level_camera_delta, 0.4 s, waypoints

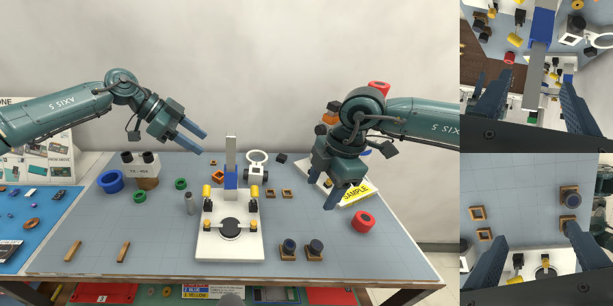R 210 357 320, -6 100 0, 13 1 -99, 68. L -76 291 427, 75 67 0, 3 -2 100, 56. Base. Head 0 38. Camera 1333, 0 61 79, 100 0 0

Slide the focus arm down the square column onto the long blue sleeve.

R435528607501517508500 L383497514505506528543 B500500500
